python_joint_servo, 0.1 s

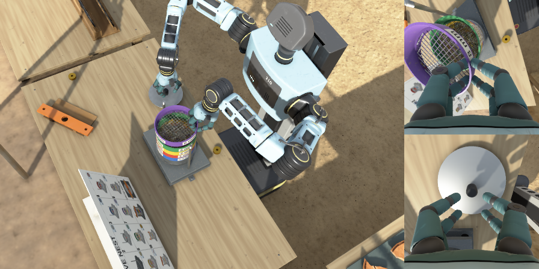R joints 116 65 -125 122 -86 75 53, 401 -255 63, 0 0 -100, -100 0 0, 37, tips 18 -26 131, 19 27 131, -19 27 131, -19 -27 131. L joints 118 34 -88 106 -73 90 -135, 433 56 275, 21 -11 -97, -85 48 -23, 0, tips 19 4 130, 19 -8 131, -19 -8 130, -19 4 130. Torso joints 624. Base. Camera 816 599 1458, -28 -37 -88, -87 48 8
right.servo_j([2.032, 1.129, -2.175, 2.132, -1.502, 1.315, 0.931])
right.gripper.move(0.037)
right.move_thumb(0.018, -0.026, 0.131)
right.move_index(0.019, 0.027, 0.131)
right.move_middle(-0.019, 0.027, 0.131)
right.move_ring(-0.019, -0.027, 0.131)
left.servo_j([2.052, 0.585, -1.535, 1.854, -1.271, 1.578, -2.354])
left.gripper.move(0.000)
left.move_thumb(0.019, 0.004, 0.130)
left.move_index(0.019, -0.008, 0.131)
left.move_middle(-0.019, -0.008, 0.130)
left.move_ring(-0.019, 0.004, 0.130)
torso.move(0.624)
base.move(0.000, 0.000, 0.000)

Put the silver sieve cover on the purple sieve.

right.servo_j([2.032, 1.130, -2.175, 2.135, -1.504, 1.315, 0.933])
left.servo_j([1.972, 0.608, -1.552, 1.926, -1.331, 1.499, -2.443])
left.move_thumb(0.019, -0.017, 0.116)
left.move_index(0.019, 0.029, 0.102)
left.move_middle(-0.019, 0.025, 0.105)
left.move_ring(-0.019, -0.026, 0.107)
